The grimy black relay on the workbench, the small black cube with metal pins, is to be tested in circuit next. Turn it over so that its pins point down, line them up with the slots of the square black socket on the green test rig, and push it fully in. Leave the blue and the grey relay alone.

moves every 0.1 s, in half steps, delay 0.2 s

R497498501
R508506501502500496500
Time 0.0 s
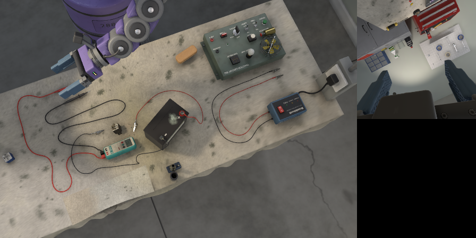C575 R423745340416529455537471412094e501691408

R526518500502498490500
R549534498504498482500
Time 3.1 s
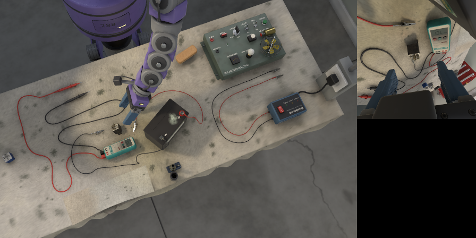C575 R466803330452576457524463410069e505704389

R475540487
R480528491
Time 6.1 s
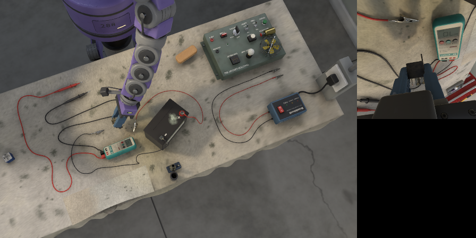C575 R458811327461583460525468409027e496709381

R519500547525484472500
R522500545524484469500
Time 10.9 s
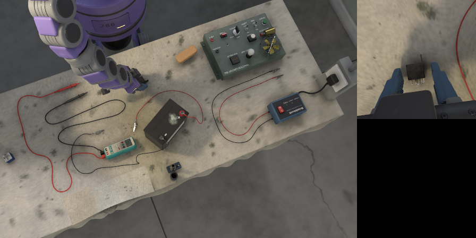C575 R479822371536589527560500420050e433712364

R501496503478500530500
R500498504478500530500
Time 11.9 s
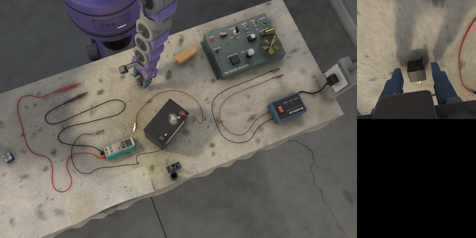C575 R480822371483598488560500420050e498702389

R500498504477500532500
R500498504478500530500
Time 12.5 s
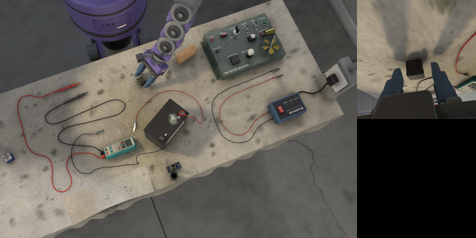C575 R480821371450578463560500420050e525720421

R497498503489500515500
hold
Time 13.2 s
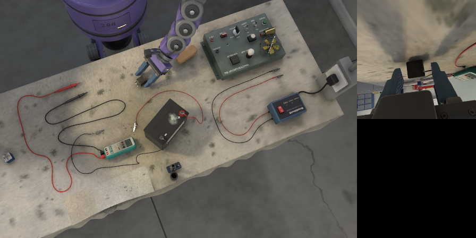C575 R480821372441567456560500420050e528731434

R496498500
hold
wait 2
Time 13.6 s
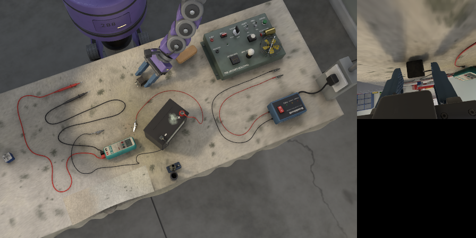C575 R480821371441567456560500420050e528731434

R496502500500500500495e504500491
R494506499500502500492e503504484
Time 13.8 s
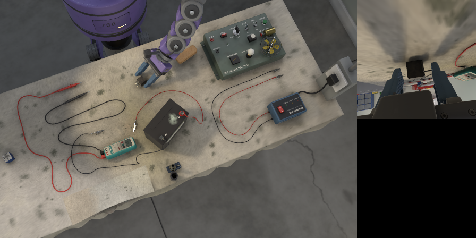C575 R480821371441567456560500420050e528731434

R494506499e501504487
R496504500e502502490
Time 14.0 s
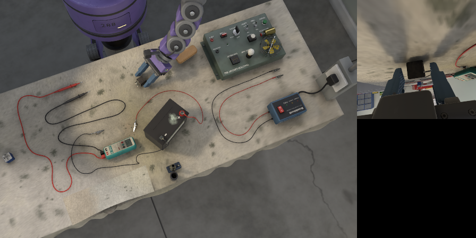C575 R480822371440567456560500420042e528731433

hold
R497498501
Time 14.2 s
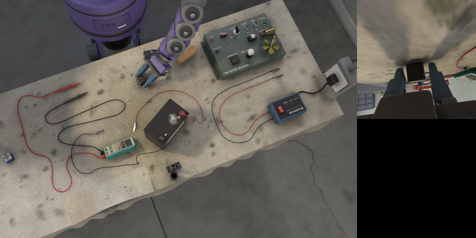C575 R479823371440567456559500419042e528732431

hold
R497498501500500500460
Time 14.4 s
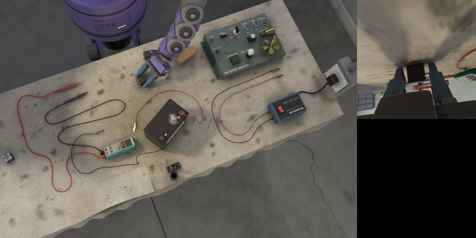C575 R479823371440567456559500419042e528732431

R497498501500500500460
R497498501500502500464
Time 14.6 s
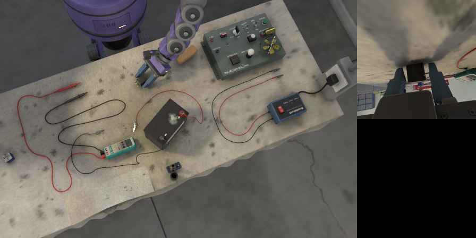C575 R479823371440567456559500419041e528732431

hold
hold
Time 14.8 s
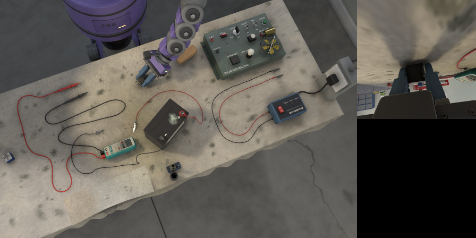C575 R479823371440567456559500419029e528732430

hold
hold
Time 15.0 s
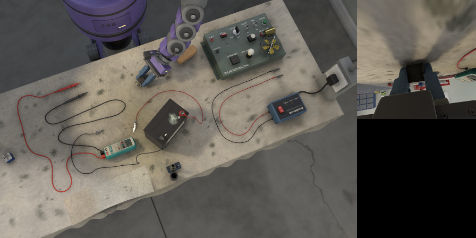C575 R479823371440567457558500419028e528732430

hold
R497474501
R501452503501500498500
R517436505504500491500e504422495
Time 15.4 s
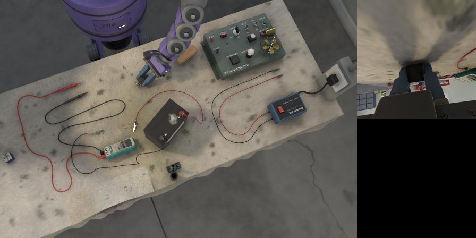C575 R479823371440567457558500419028e528732430

R540436509507502484500
R553448513512504477500
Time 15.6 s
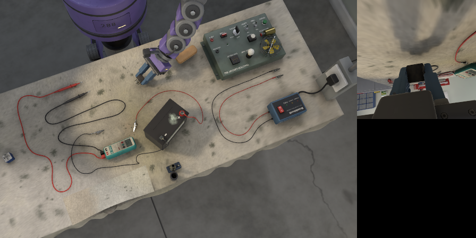C575 R480817371441568457558500419028e528727431

R566464514517506472500
R570476515517506470500
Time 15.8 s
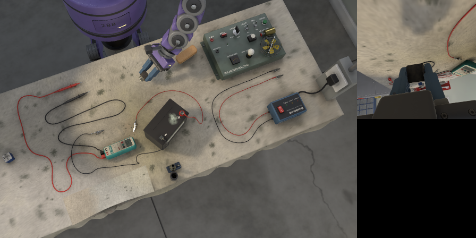C575 R485810372446574460558499418028e528716429

R572480514518506469500
R573482517519506467500
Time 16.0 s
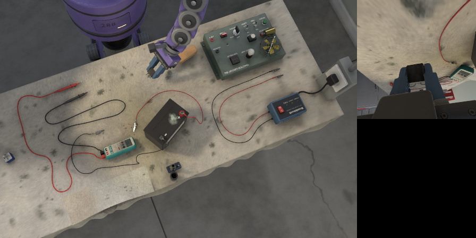C575 R493807374453582467556498417028e526706426

R576484516520506465500
R576484516520504465500
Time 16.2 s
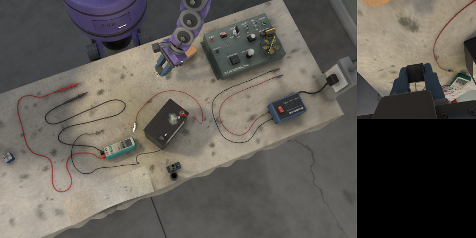C575 R501805376462589473554497416028e523698421

R576484516519504467500
R576484516519506467500
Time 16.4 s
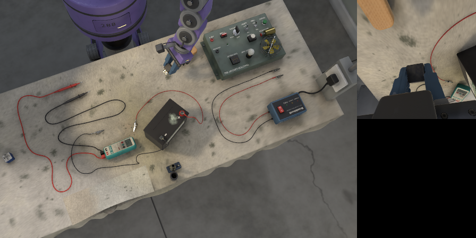C575 R507804377470593478552497415028e520692416

R574484515520506465500
R573484517520506465500
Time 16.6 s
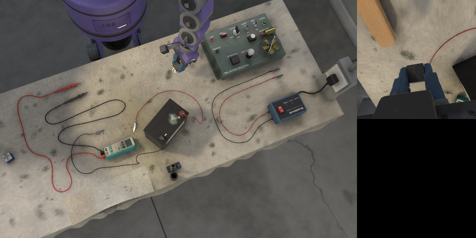C575 R518802380484598487550497414028e516687411

R574484515520506465500
R576484516520506465500
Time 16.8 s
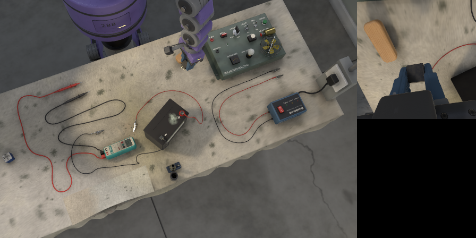C575 R526801381496600495548497412028e512684405

R575482513518506464500
R574482515518506464500
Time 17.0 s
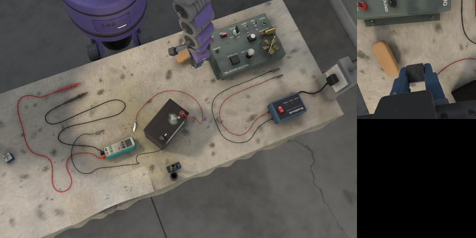C575 R534800383508600502546498411028e507684399

R575484518520506465500
R573484517519506467500
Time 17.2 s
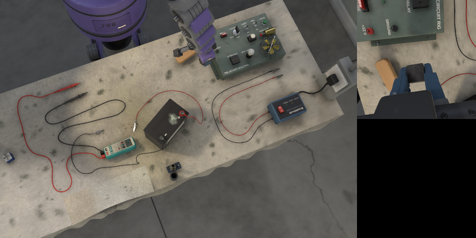C575 R543798385521597508544498410028e503684394

R573484517519506467500
R572486516519506467500
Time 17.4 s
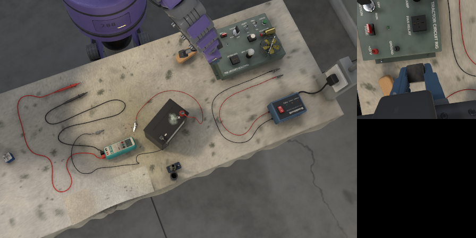C575 R549797386530595513542499409028e499687389

R569490513517506466500
R558502512515506470500
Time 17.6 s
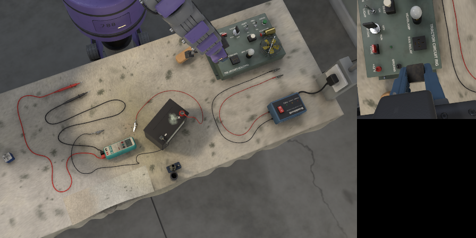C575 R559795389544588520540501408028e496691386

R547516512512504477500e498564490
R524528504506504485500
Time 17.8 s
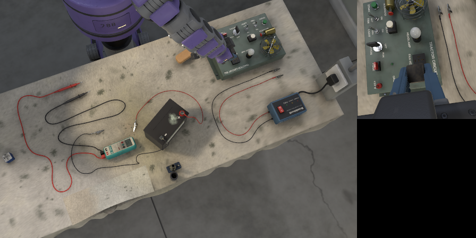C575 R567794390554581525539502408028e494697383

R506532501502502495500
R497522501
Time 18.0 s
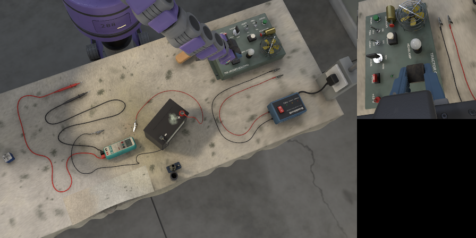C575 R572797391560575527538503407028e493704381

R495512502
hold
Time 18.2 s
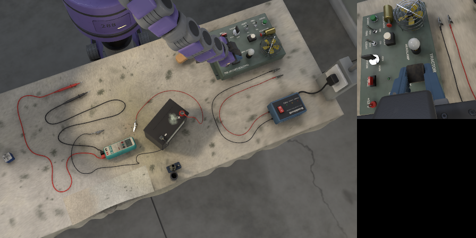C575 R572800391561574527537503407028e493709381

hold
hold
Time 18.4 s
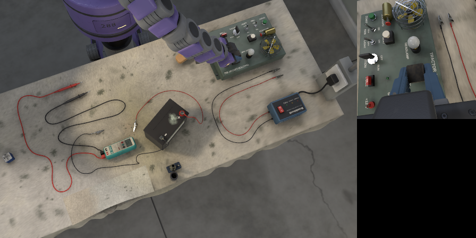C575 R572801391561574527537503407028e493710381

R503508503502498501500e524506500
R506518507503496499500e529514499
R506518507e527516499
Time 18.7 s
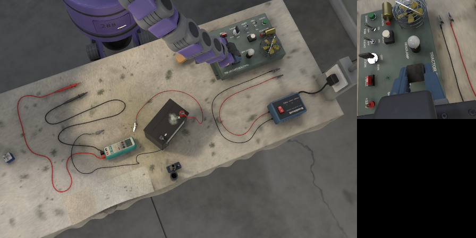C575 R572802391561574527537503407028e493710381

R503508503500498500500
hold
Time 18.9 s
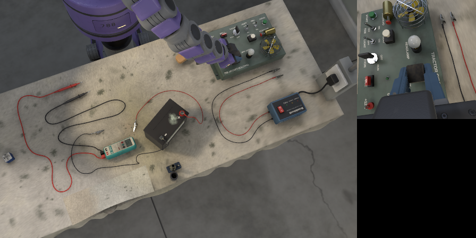C575 R573803392561574529538505408028e496712381

R498498499
hold
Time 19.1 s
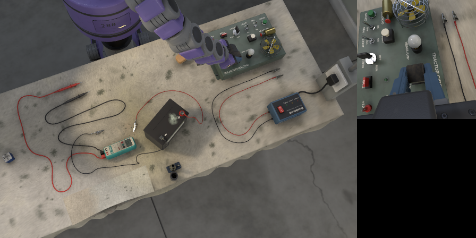C575 R574805392560574530539505408028e498712381

hold
hold
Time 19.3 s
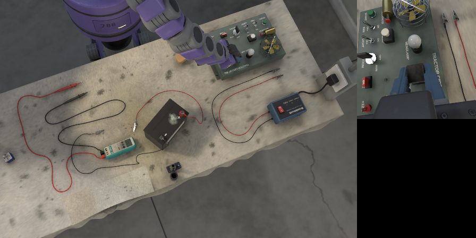C575 R574806392560574530540505408028e498712381

R497496501501500498500
R497498501
hold
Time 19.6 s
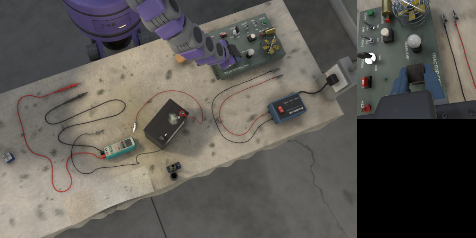C575 R574806392560574530540505408028e498713381

R497498501
R496498498
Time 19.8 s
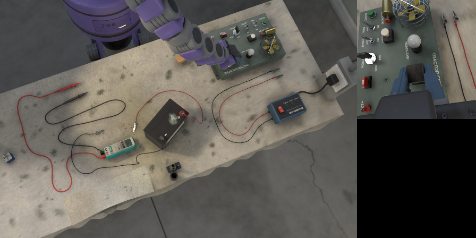C575 R574806392561573530540505408028e498713381

R498498499
hold
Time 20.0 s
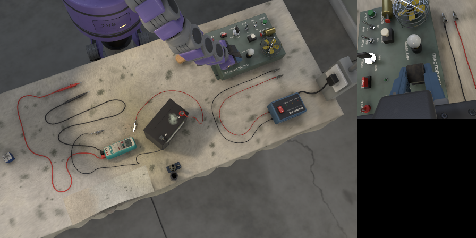C575 R574806392561573530540505408028e498713381

R499496502
R497496503
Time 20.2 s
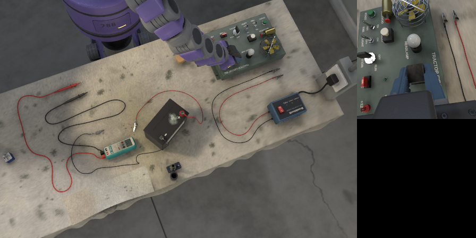C575 R574806392561573531540505408028e498713381

hold
hold
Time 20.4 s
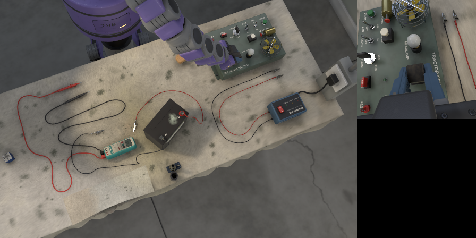C575 R574806392561574530540505408028e498713381

R497498501
R497500501
hold
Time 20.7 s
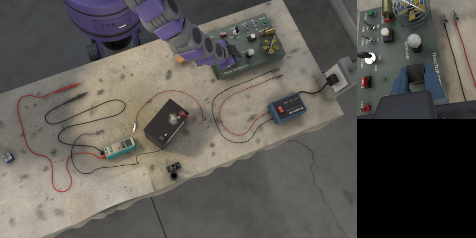C575 R574806392561573530540505408028e498713381

hold
hold
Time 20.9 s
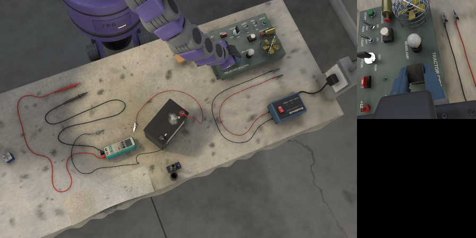C575 R574806392561573530540505408028e498714381

R497502501
R497508501
R497514501
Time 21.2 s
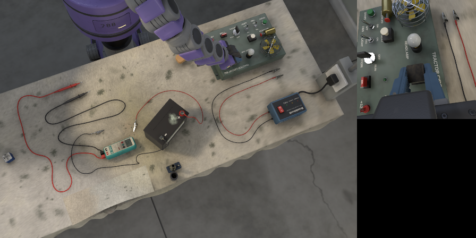C575 R574806392561573530540505408028e498714381

R497520501e518514499
R499522502e520510500
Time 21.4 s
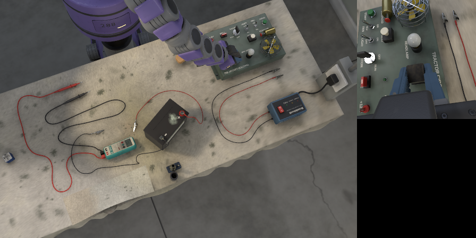C575 R573807392561573530540505408028e498714381

R497522501
R497520501
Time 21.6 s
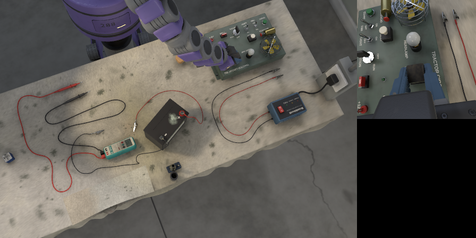C575 R573808392562572531540505408028e498715380

hold
R499506502
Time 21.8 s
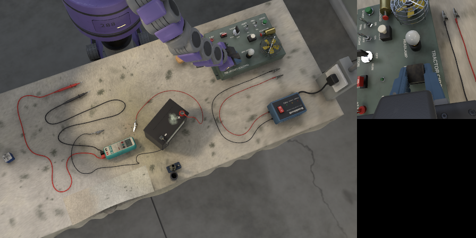C575 R574809392562572531540505408028e499716380

R499494502
R497492501
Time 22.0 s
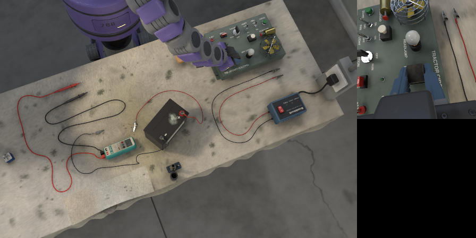C575 R574809392562572530540505408028e499716380

hold
hold
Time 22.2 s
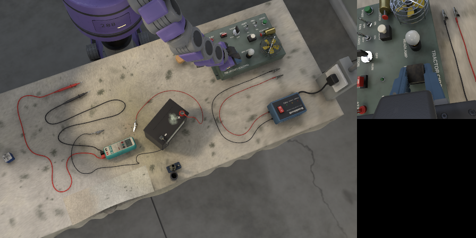C575 R574809392561573530540505408028e500715380

R497492501501502498518
hold
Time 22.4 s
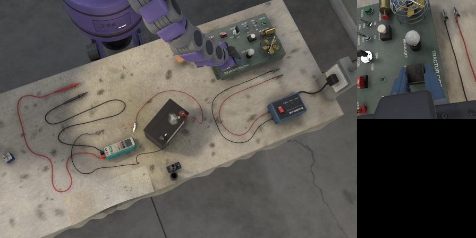C575 R574809392560574530540505408028e500715380

hold
hold
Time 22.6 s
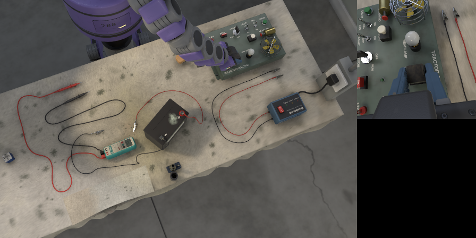C575 R574808392561573530539505408036e499715380

hold
hold
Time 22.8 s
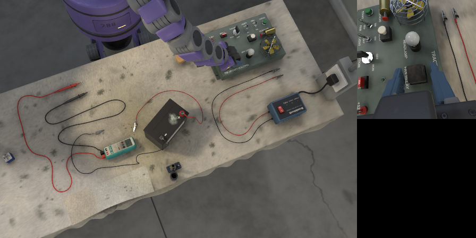C575 R574808392561573530539505408046e499714380

R489488500
R479472493
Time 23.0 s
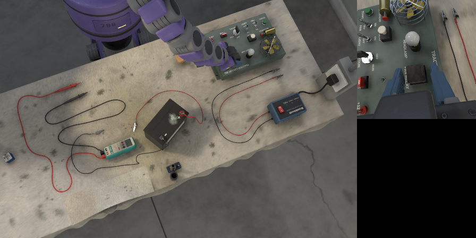C575 R574808392561573530539505408046e499715380

R469450486500500500513
R461432485
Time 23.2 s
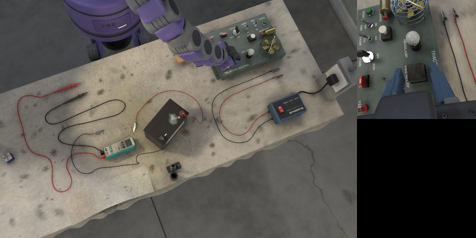C575 R573807391561573530539505408046e498714380

R459420484500498500524
R458414482
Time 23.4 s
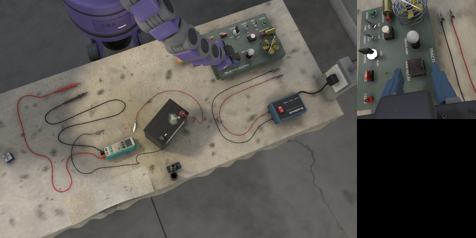C575 R569801390561573530539505408053e494710379

R465422485500498500514
R474438491
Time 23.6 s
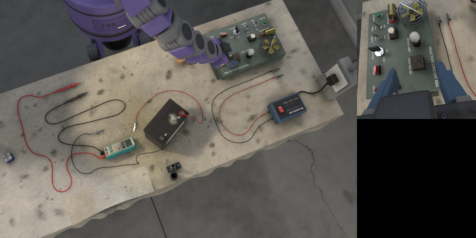C575 R565793388561574529539505408071e489702378

R484462497
R494482499e503484503
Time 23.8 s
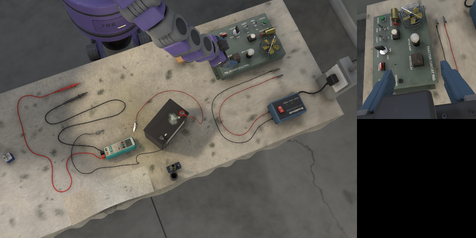C575 R561785386561574529539504408080e485695378

hold
hold
